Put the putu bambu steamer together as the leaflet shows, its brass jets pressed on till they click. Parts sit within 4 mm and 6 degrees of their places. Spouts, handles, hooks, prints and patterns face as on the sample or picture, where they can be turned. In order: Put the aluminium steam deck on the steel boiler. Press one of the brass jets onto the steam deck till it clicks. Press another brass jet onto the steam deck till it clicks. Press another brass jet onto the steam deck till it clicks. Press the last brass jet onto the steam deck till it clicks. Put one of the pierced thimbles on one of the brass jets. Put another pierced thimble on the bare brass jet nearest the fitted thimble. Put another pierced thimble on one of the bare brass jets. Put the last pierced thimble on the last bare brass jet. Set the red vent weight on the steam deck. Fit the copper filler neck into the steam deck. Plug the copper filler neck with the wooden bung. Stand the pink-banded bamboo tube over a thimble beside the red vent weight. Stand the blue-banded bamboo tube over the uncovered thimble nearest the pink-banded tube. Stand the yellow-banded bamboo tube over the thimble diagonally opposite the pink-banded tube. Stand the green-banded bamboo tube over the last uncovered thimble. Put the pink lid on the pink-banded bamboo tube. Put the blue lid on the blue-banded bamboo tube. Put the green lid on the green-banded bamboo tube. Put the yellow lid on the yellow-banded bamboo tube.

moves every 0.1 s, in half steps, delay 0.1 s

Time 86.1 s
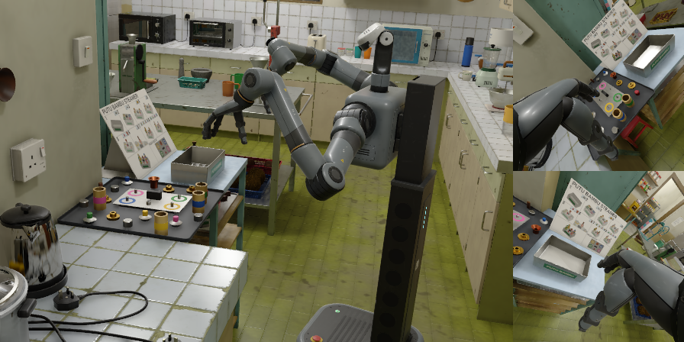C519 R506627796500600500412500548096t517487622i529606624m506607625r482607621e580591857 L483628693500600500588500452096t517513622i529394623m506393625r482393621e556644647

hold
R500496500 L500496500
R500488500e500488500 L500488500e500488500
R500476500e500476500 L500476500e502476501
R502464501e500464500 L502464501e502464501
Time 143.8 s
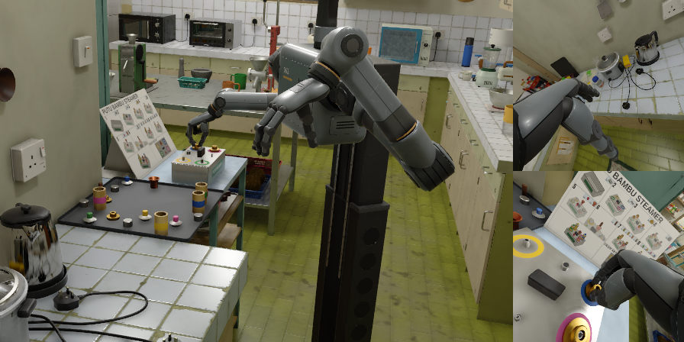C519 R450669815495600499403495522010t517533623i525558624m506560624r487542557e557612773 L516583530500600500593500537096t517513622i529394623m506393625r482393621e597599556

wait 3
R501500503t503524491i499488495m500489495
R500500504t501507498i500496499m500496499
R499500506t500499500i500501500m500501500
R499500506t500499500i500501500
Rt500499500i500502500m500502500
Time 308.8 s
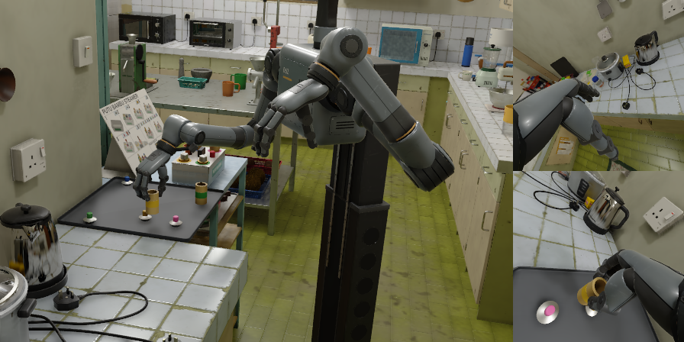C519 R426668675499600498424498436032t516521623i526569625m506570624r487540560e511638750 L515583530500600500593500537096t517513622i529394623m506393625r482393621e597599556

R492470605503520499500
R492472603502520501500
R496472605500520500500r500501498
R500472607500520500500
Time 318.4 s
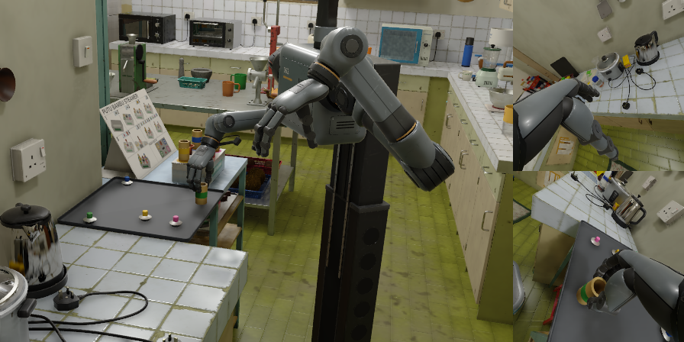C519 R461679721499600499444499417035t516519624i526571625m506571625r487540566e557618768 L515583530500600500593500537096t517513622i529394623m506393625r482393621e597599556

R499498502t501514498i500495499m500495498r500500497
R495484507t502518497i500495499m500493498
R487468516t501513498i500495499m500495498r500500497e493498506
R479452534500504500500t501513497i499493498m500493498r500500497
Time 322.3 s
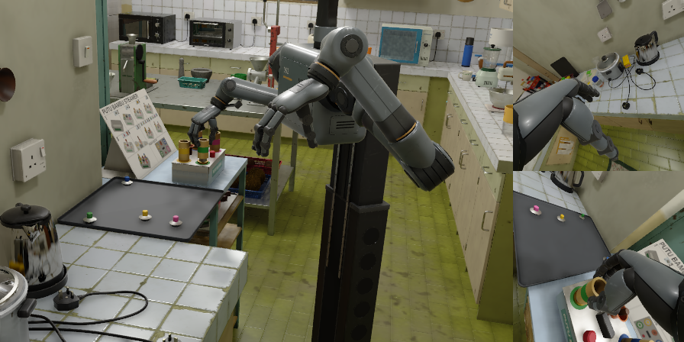C519 R459655772497600501410498456033t516521623i526570625m506570625r486542556e566616763 L515583530500600500593500537096t517513622i529394623m506393625r482393621e597599556

R498510499
R500510500
R500512500
R500508500
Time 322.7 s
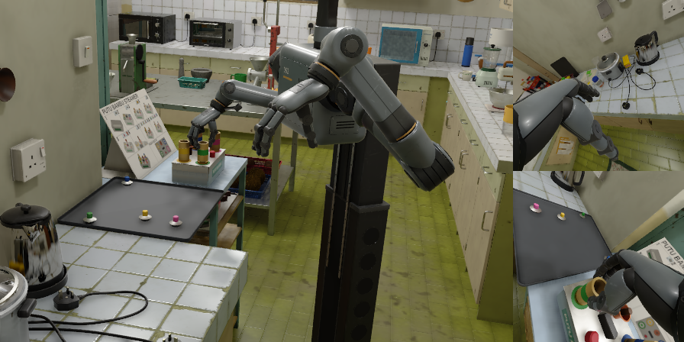C519 R459658772497600501410498456033t516521623i526570625m506570625r486542556e566617762 L516583530500600500593500537096t517513622i529394623m506393625r482393621e597599556

hold
R502502501
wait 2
Rt501510498i500495499m500495498
Rt500501500i500499500m500499500
Rt500499500i500501500m500501500
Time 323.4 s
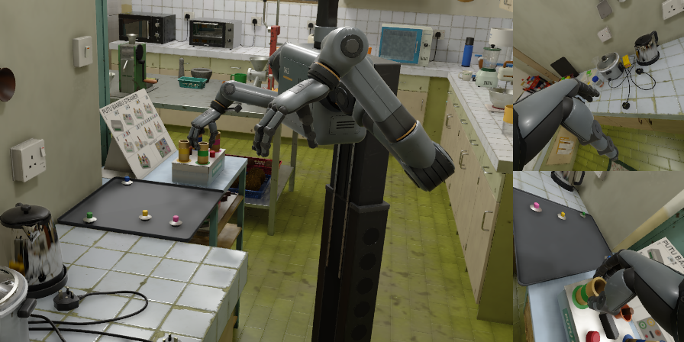C519 R459658772497600501410498456033t516520623i526570625m506570625r486542556e566617762 L516583530500600500593500537096t517513622i529394623m506393625r482393621e597599556

Rt500499500i500502500m500502500
Rt500499500i500503500m500503500
Rt500498500i500503500m500503500
Rt501492500i501508500m500508500r500499504
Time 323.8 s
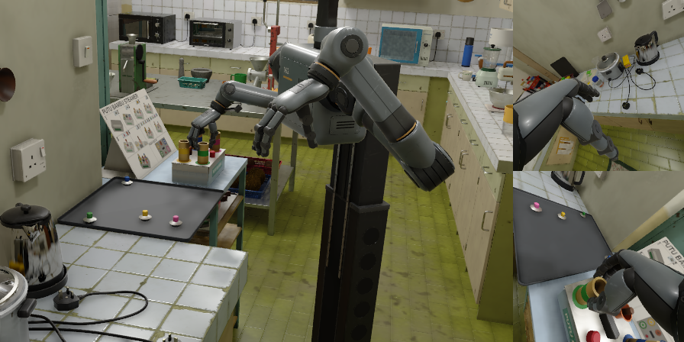C519 R459659772497600501410498456038t516518623i526572625m506573625r486542556e566617762 L516583530500600500593500537096t517513622i529394623m506393625r482393621e597599556

Rt501494500r500498506
Rt501497500r500498508
hold
Rr500500504
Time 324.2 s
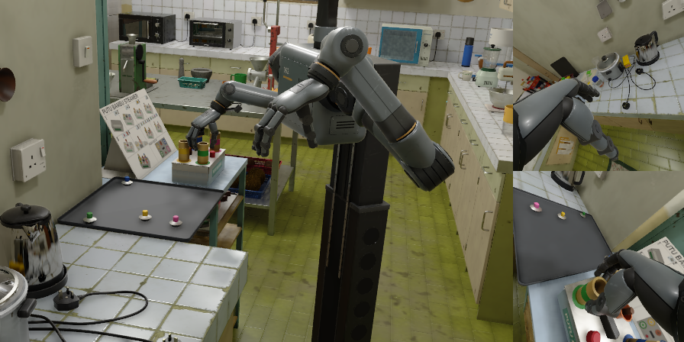C519 R459659772497600501410498456051t517513623i527580625m506580625r487540563e566617762 L516583530500600500593500537096t517513622i529394623m506393625r482393621e597599556

hold
R500490500
R500470500r500500501
R483456499
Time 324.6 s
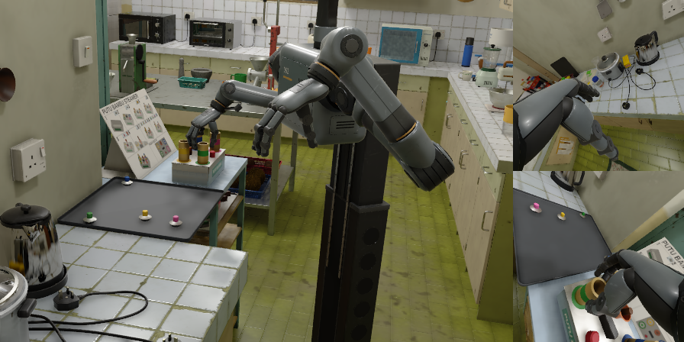C519 R459657772497600501410498456050t517513623i527580625m506581625r487541566e566617762 L515583530500600500593500537096t517513622i529394623m506393625r482393621e597599556

R453452497
R431460479500498500500 L500500500
R424476450500496500500
R431490427500496500500
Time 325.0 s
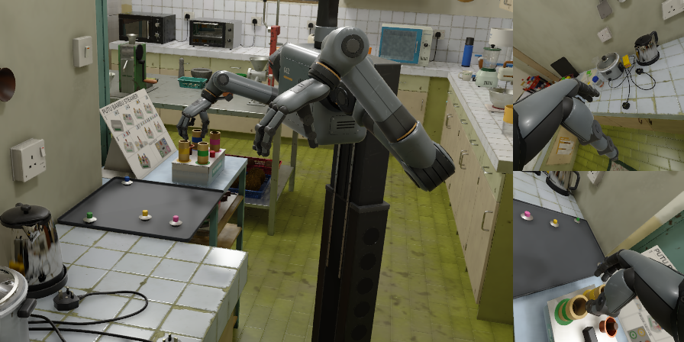C519 R448648769497600501411498455050t517513623i527580625m506581625r487540567e558617768 L516583530500600500593500537096t517513622i529394623m506393625r482393621e597599556

R446500414500496500500
R460508406500494500500 L501500498
R468514403499494502500
R470520402497494501500
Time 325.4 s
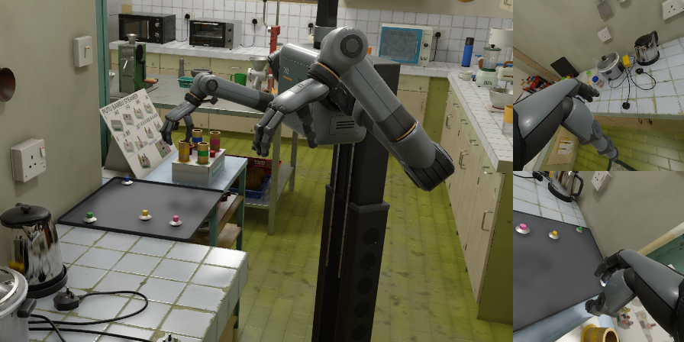C519 R437648749498600501413499451050t517513623i527580625m506581625r487540567e546621771 L516583530500600500593500537096t517513622i529394623m506393625r482393621e597599556

R475524402498494499500
R479526402500494500500
R486526400
R491528400499496502500
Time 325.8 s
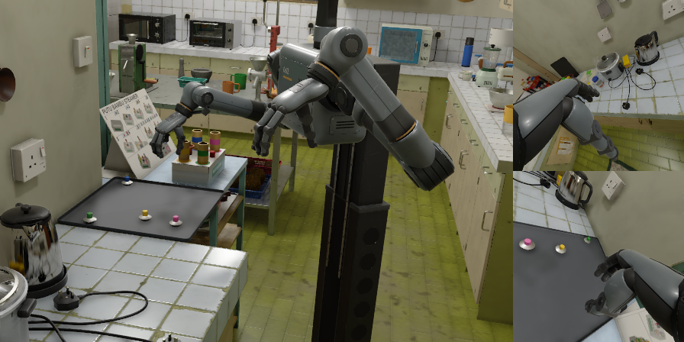C519 R432654728498600501415499448050t517513623i527580625m506581625r487540567e537625769 L515583530500600500593500537096t517513622i529394623m506393625r482393621e597599556

R494532402497494501500e469532465
R499534402498494499500e474532460
R503536403500494500500
R507538403
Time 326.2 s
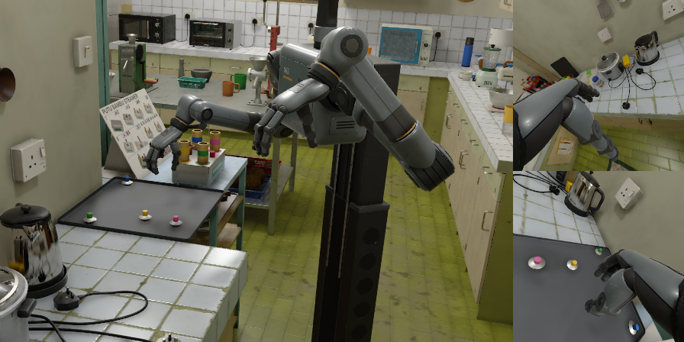C519 R431661706498600500417499445050t517513623i527580625m506581625r487540567e530632762 L516583530500600500593500537096t517513622i529394623m506393625r482393621e597599556

R513542403498496499500
R522544409498496499500
R529546412497496501500
R537546424499496502500
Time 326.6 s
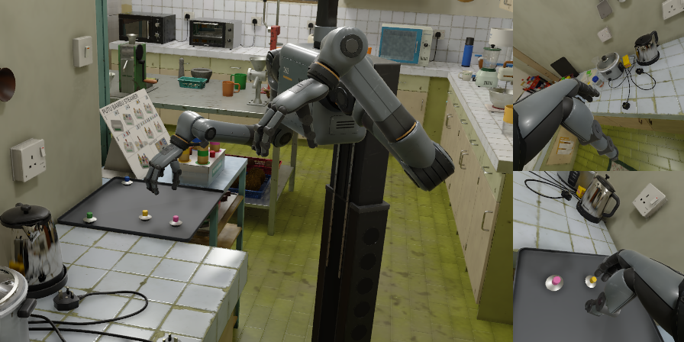C519 R435670686499600500418499442050t517513623i527580625m506581625r487540567e526637752 L515583530500600500593500537096t517513622i529394623m506393625r482393621e597599556

R541542441
R536534461498498499500
R529524478
R520514489
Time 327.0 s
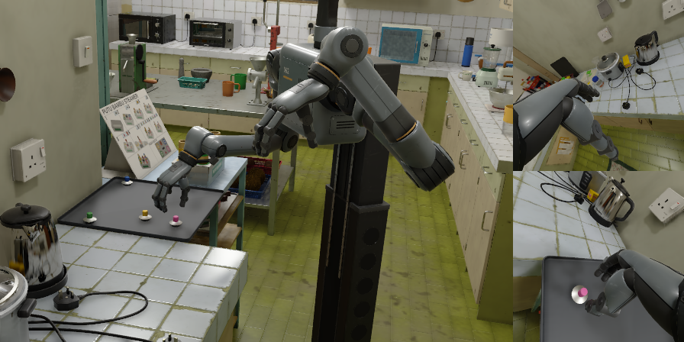C519 R443679674499600499419498441050t517513623i527580625m506581625r487540567e531640746 L516583530500600500593500537096t517513622i529394623m506393625r482393621e597599556

R511508496
R505506498
hold
hold
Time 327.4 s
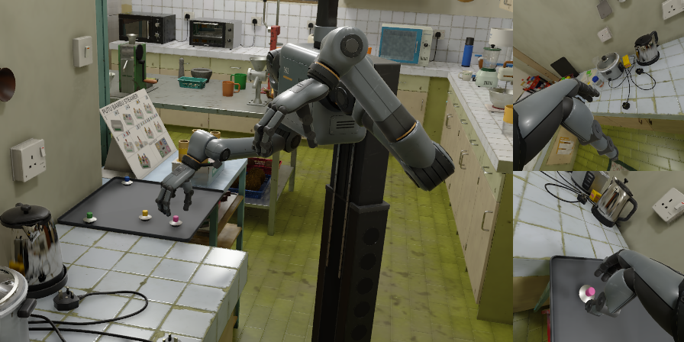C519 R445681673499600499419498441050t517513623i527580625m506581625r487540567e533640745 L515583530500600500593500537096t517513622i529394623m506393625r482393621e597599556

hold
hold
R500500500 L502500501
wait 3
R500512500t500505500i500495500m500495500 L498500499
R497526501
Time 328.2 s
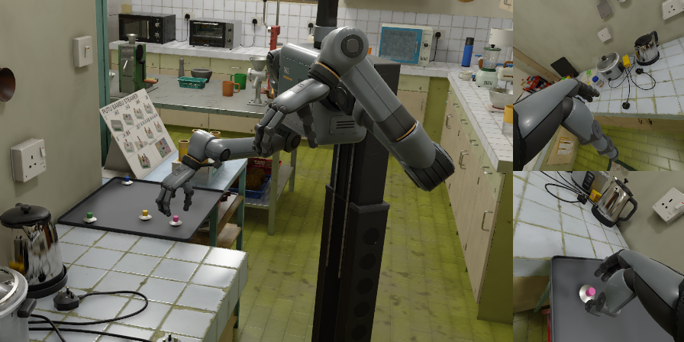C519 R445681673499600499419498441050t517513623i527580625m506581625r487540567e533640745 L516583530500600500593500537096t517513622i529394623m506393625r482393621e597599556

R497530501t500505500i500495500m500495500
R500524500502500501500t500504500i500495500m500495500
R502514501t500504500i500495500m500495500
Ri500495500m500495500
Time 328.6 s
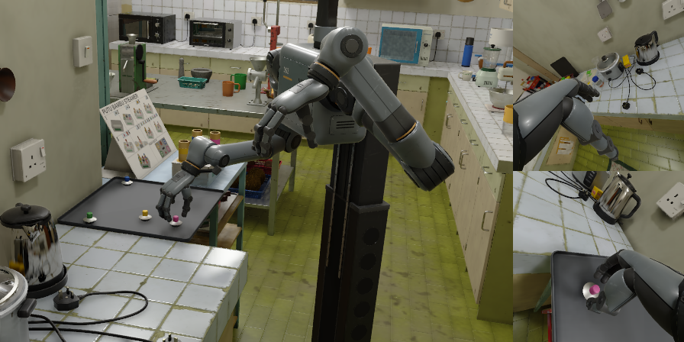C519 R445686673499600499419499441039t517519624i526574625m506575625r487540567e533640745 L515583530500600500593500537096t517513622i529394623m506393625r482393621e597599556

Rt500504500i500495500m500495500
R500500500t500504500i500495500m500495500
Rt500504500i500495500m500495500 L499500502
Rt500504500i500495500m500495500
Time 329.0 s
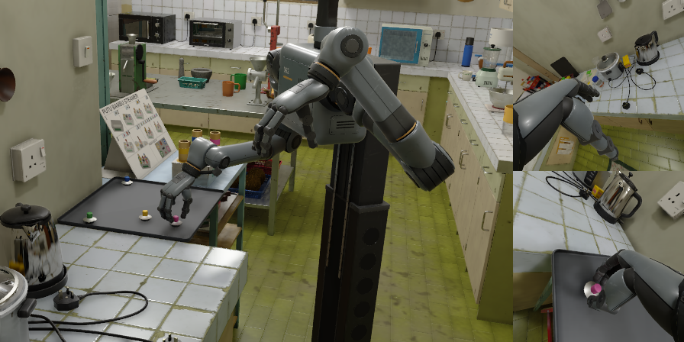C519 R445687673499600500419499441029t517523624i525568625m506568625r487540567e534640745 L516583530500600500593500537096t517513622i529394623m506393625r482393621e597599556

Rt500504500i500495500m500494500
R500500500t500504500i500495500m500494500
Rt500504500i499495500m500494500
Rt500505500i499495500m500494500
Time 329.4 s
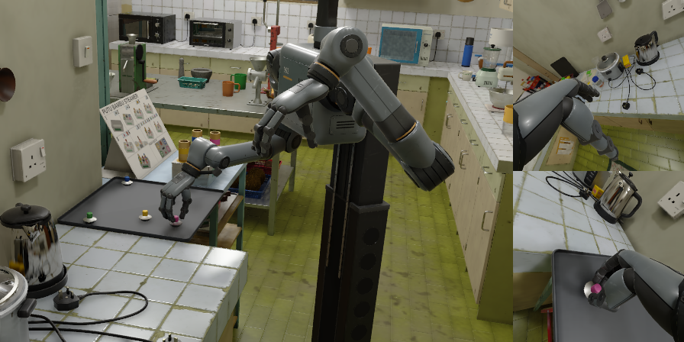C519 R445687673499600500419499441018t517527624i525562625m506562625r487540567e534640745 L515583530500600500593500537096t517513622i529394623m506393625r482393621e597599556

Rt500505500i499494500m500494500
Rt500505500i499494500m500494500
Rt500504499i500498499m500498499
Rt500510497i500496498m500496497r500500498
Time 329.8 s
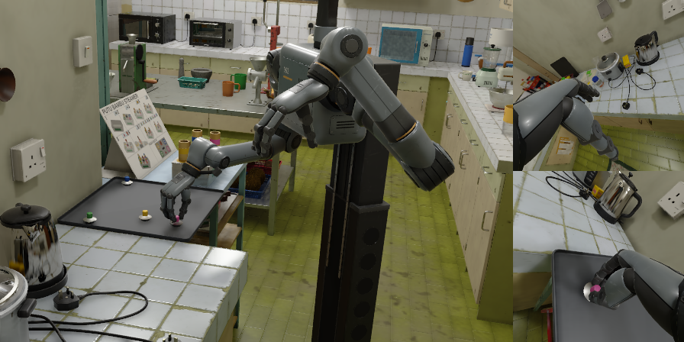C519 R445687673498600500419498441010t517530624i524557625m506556626r487540567e534640745 L515583530500600500593500537096t517513622i529394623m506393625r482393621e597599556

Rt501516495i500494497m500494496r500500497
Rt501517495i499492497m500493496
Rt502517495i499491497m500491496r500500497
Rr500500497
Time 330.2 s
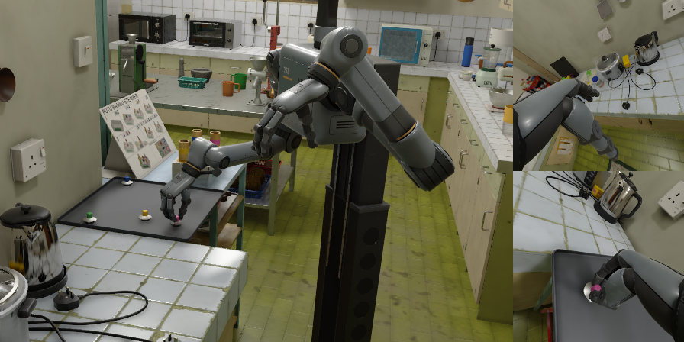C519 R445687673499600500419499441008t517532624i524557625m506556625r487540564e534640745 L515583530500600500593500537096t517513622i529394623m506393625r482393621e597599556

hold
Rr500500497
hold
hold
R497496501r500501497
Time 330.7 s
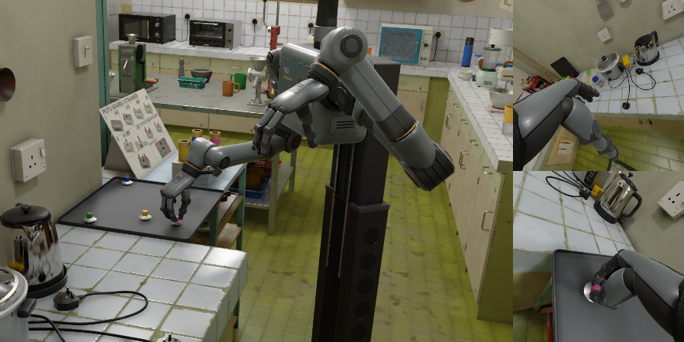C519 R445687673499600500419499441008t517532624i524556625m506556625r487541560e534640745 L515583530500600500593500537096t517513622i529394623m506393625r482393621e597599556

R490486509
R479472519500502500500
R466460540500504500500
R459452561500508500500r500501499
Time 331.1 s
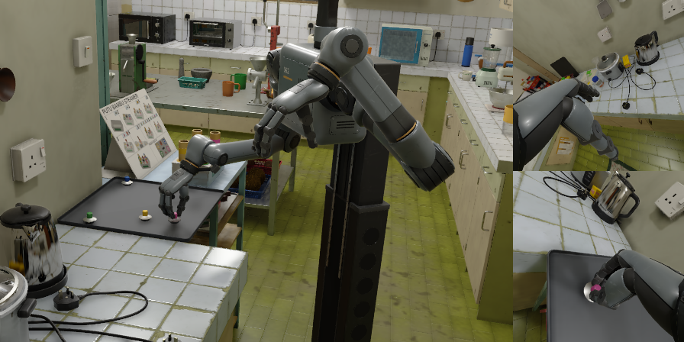C519 R443684675498600500419498441008t517532624i524557625m506556625r487541557e532640746 L516583530500600500593500537096t517513622i529394623m506393625r482393621e597599556

R460448577500512500500
R466448583500516500500
R475450589500518500500
R481454594501520498500
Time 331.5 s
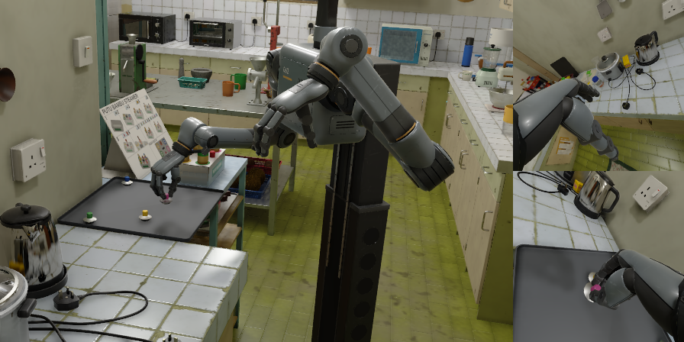C519 R434673690498600499414498448008t517532624i524557625m506556625r486542556e529637752 L515583530500600500593500537096t517513622i529394623m506393625r482393621e597599556

R486456594501520498500
R489458597500522500500
R493460597500524500500
R497462597500524500500
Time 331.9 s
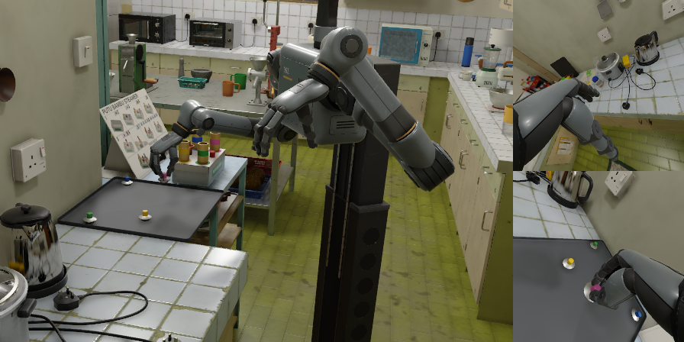C519 R431663711499600499407499462008t517532624i524557625m506556625r486542556e533634758 L515583530500600500593500537096t517513622i529394623m506393625r482393621e597599556

R501464598502524501500e524490510
R503464599502524501500
R507466601501526498500
R509466600501526498500
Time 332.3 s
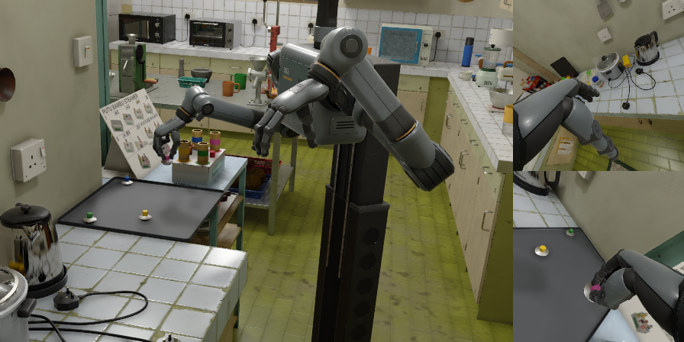C519 R431655732498600499402498480008t517532624i524557625m506556625r486542556e538631761 L515583530500600500593500537096t517513622i529394623m506393625r482393621e597599556

R512468599502526501500
R513470601502528501500
R516472600500528500500
R518474599500528500500
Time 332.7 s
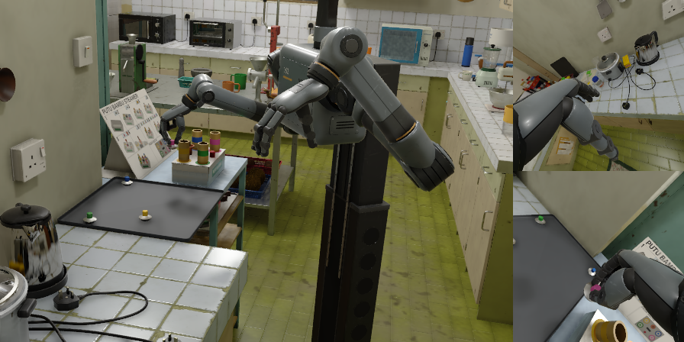C519 R433648755498600500400498500008t517532624i524557625m506556625r486542556e543628763 L515583530500600500593500537096t517513622i529394623m506393625r482393621e597599556

R523474599502528501500
R526478601503528499500
R529480600501530498500
R532480597500530500500
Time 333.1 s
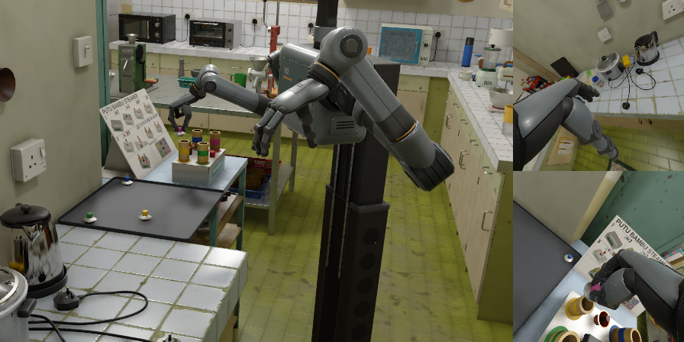C519 R438642777499600500402499521008t517532624i524557625m506556625r486542556e546626765 L515583530500600500593500537096t517513622i529394623m506393625r482393621e597599556

R539484597502530501500
R544488595502530501500
R551494589500530500500
R558502582501530498500
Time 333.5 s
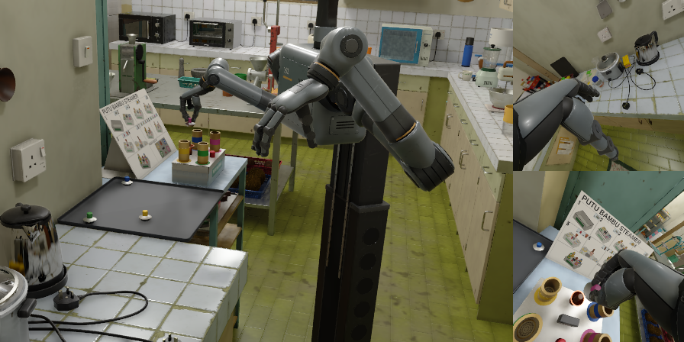C519 R446639798498600500409498542008t517532624i524556625m506556625r486542556e549625765 L515583530500600500593500537096t517513622i529394623m506393625r482393621e597599556

R563512562501526498500
R561518541502520501500
R556522517502514501500
R546522500500508500500
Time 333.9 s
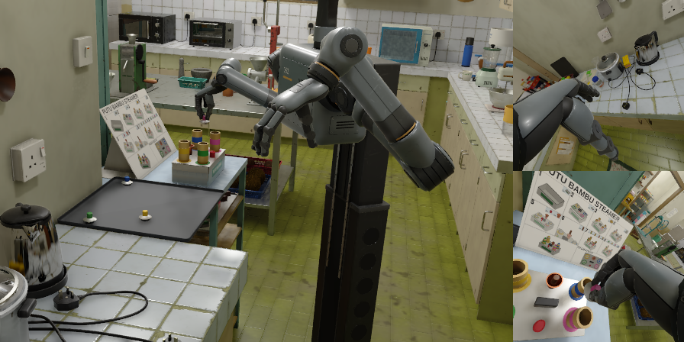C519 R459641812498600500419499559008t517532624i524556625m506556625r486542556e555625761 L515583530500600500593500537096t517513622i529394623m506393625r482393621e597599556

R534522493501504498500 L501500498
R523518492501502498500
R514512493
R509508495
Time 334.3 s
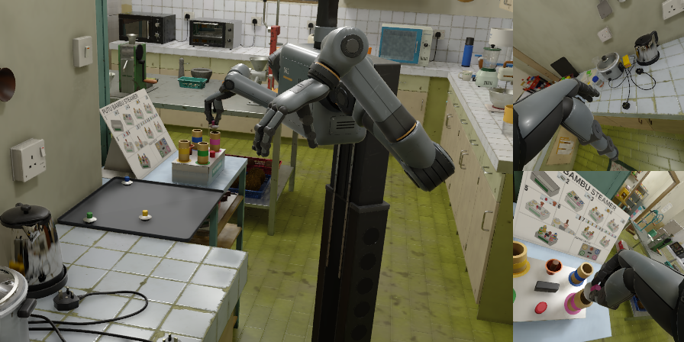C519 R467645811499600501422498562008t517532624i524556625m506556625r486542556e561626755 L516583530500600500593500537096t517513622i529394623m506393625r482393621e597599556

hold
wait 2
R500500500
hold
hold
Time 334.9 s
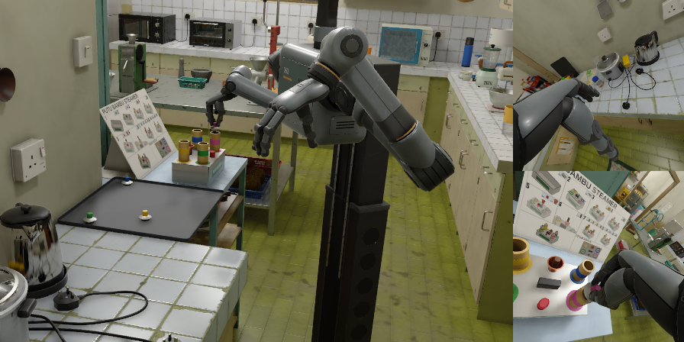C519 R468646811499600501422499562008t517532624i524556625m506556625r486542556e562626754 L516583530500600500593500537096t517513622i529394623m506393625r482393621e597599556

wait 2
R500504500501500503500
R499508502500500504500
R497510501
R500512500
R500512500
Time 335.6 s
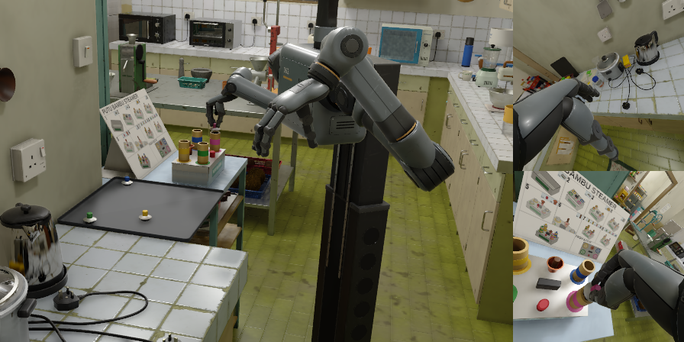C519 R468648811497600501422497562008t517532624i524556625m506556625r486542556e563626753 L516583530500600500593500537096t517513622i529394623m506393625r482393621e597599556

R500510500
R500510500
R499510502
hold
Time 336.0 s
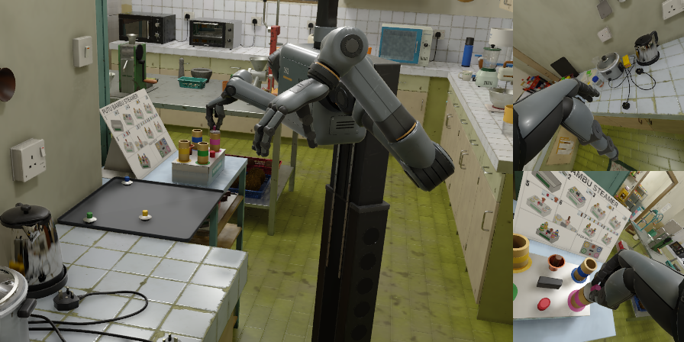C519 R468650811497600501422497562008t517532624i524556625m506556625r486542556e563627752 L516583530500600500593500537096t517513622i529394623m506393625r482393621e597599556

hold
Rt503516495m500493497
Rt501508498i500496499m500497499
Rt499500500i500501500m500501500
Rt500499500
Rt500498500i500502500m500501500
Rt500498500i500502500m500502500
Rt500497500i500503500m500503500
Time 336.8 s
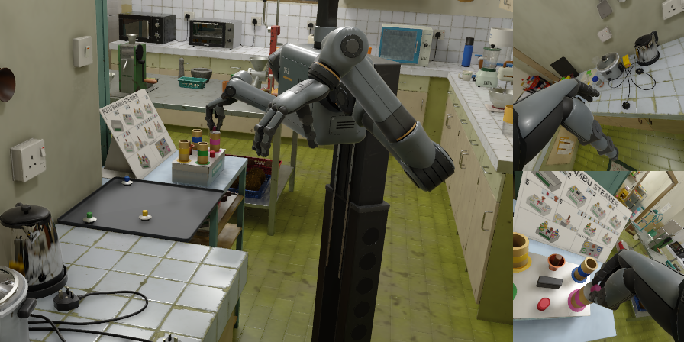C519 R468651811497600501422497562011t517530624i524558625m506557625r486542556e563627752 L516583530500600500593500537096t517513622i529394623m506393625r482393621e597599556

Rt500492499i501511499m500512499r500499504
Rt500491500i501512500m500513500r500499505
Rt500495500m500510500r500499505
Rr500499506
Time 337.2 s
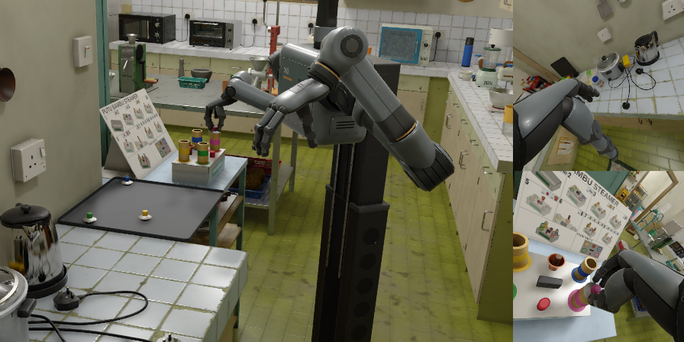C519 R468651811497600501422497562027t517523623i525567625m506567625r487541559e563627752 L516583530500600500593500537096t517513622i529394623m506393625r482393621e597599556

Rt500501500i500501500r500499505
Rr500499504
Rr500500502
hold
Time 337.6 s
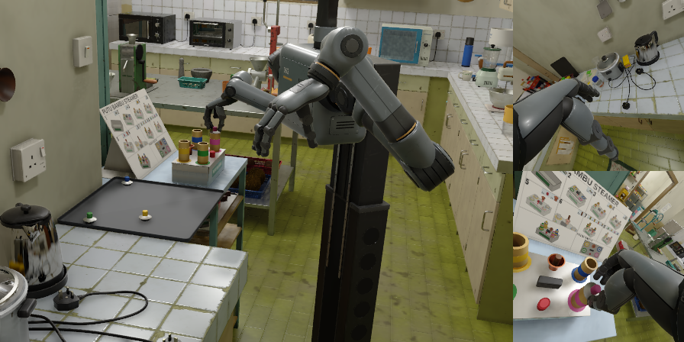C519 R468651811497600501422497562033t517522624i526571625m506571625r487540566e563627752 L516583530500600500593500537096t517513622i529394623m506393625r482393621e597599556

R499488497r500500501
R497470492500496500500
R481460479500488500500
R458460462500478500500
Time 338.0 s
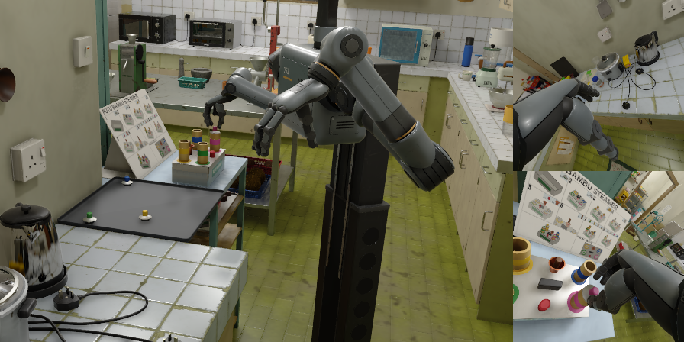C519 R467647810497600501421497561032t517522624i526571625m506571625r487540567e563626753 L516583530500600500593500537096t517513622i529394623m506393625r482393621e597599556

R437470449500468500500 L500500500
R426486444500464500500
R422500444500464500500
R422508444500464500500
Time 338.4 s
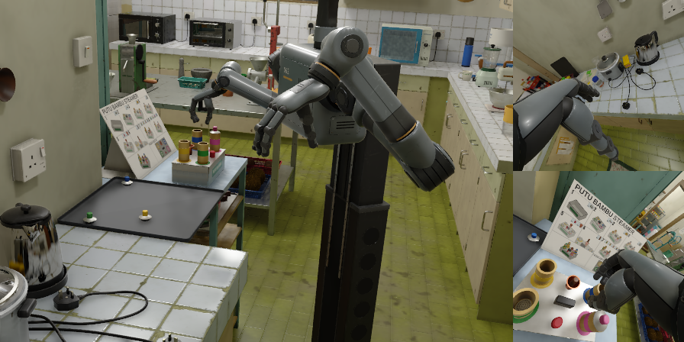C519 R453642799497600501408497540032t517522624i526571625m506571625r487540567e557625760 L516583530500600500593500537096t517513622i529394623m506393625r482393621e597599556

R422514444500464500500
R422520444500464500500 L500500500
R423524445500464500500
R422528444500464500500
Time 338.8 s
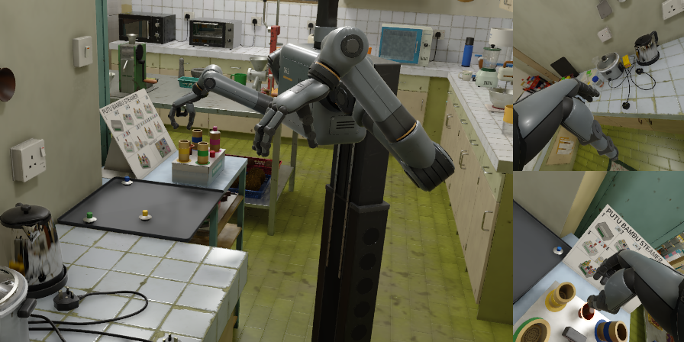C519 R436645786498600500401498514032t517522624i526571625m506571625r487540567e546625766 L516583530500600500593500537096t517513622i529394623m506393625r482393621e597599556

R419534446499464502500
R419536446499464502500
R423540447500464500500
R423544447500464500500
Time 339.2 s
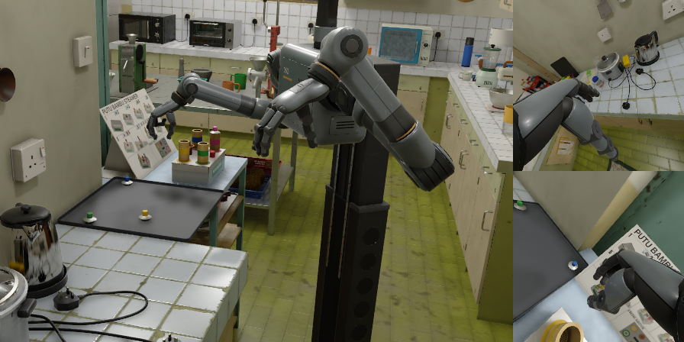C519 R418652774498600500401498486032t517522624i526571625m506571625r487540567e532625770 L516583530500600500593500537096t517513622i529394623m506393625r482393621e597599556

R424550448500466500500
R426554449499468502500
R433558454499470502500
R441560459502474501500
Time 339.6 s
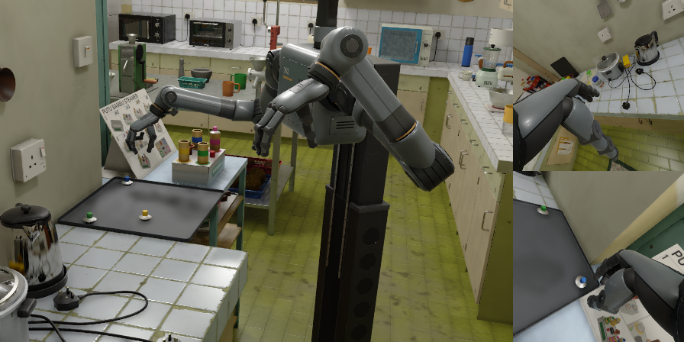C519 R402664763498600499408498462032t517522624i526571625m506571625r487540567e515625769 L515583530500600500593500537096t517513622i529394623m506393625r482393621e597599556

R454556469502480501500
R469548480499486502500
R483540488499492502500
R492532492
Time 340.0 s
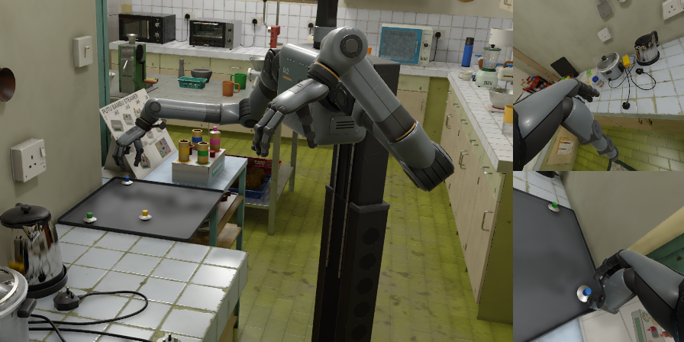C519 R393675757498600499414498449032t517522624i526571625m506571625r487540567e502625765 L515583530500600500593500537096t517513622i529394623m506393625r482393621e597599556

R497522497500498500500
R498514499
R498508499
hold
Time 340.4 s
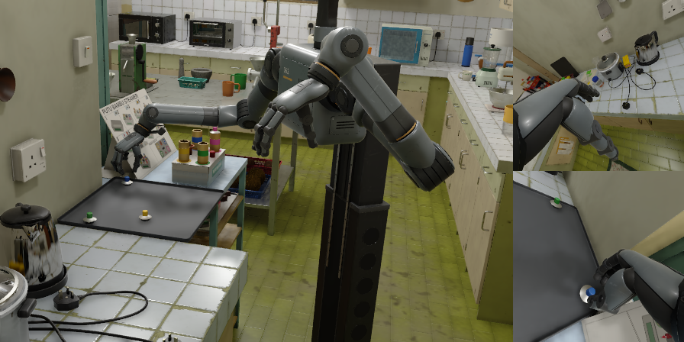C519 R392680756498600499415498448032t517522624i526571625m506571625r487540567e500626763 L516583530500600500593500537096t517513622i529394623m506393625r482393621e597599556

hold
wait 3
R500502500t500501500i500498500m500499500
R497514501t500505500i499494500m500494500
R495526502500502500500
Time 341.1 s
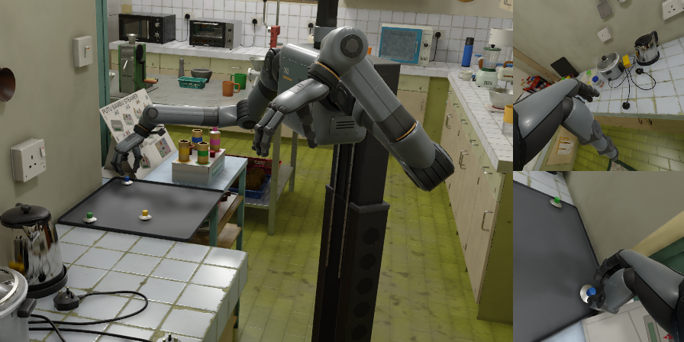C519 R392680756498600500415498448031t517523624i526570625m506571625r487540567e500626763 L516583530500600500593500537096t517513622i529394623m506393625r482393621e597599556

R496528500t500505500i499494500m500494500
R500526500t500504500i499494500m500494500
R500516500t500504500i499494500m500494500
R502504501t500504500i499493500m500494500
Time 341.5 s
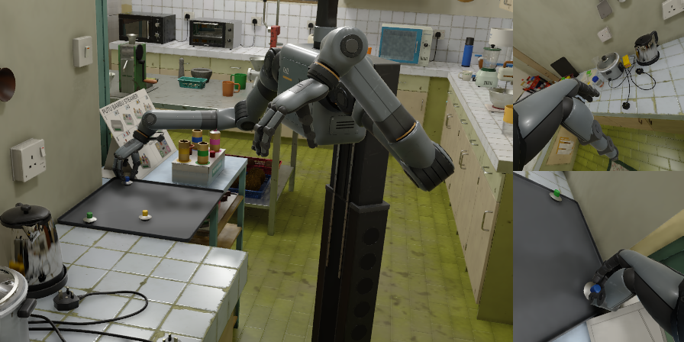C519 R391686756499600499414499449018t517529624i525563625m506563625r487540567e499627761 L515583530500600500593500537096t517513622i529394623m506393625r482393621e597599556

Rt500505500i499493500m500494500
Rt500505500i499493500m500494500
R499500502t500501499i500497499m500498499
Rt500508498i500496498m500497498r500500499
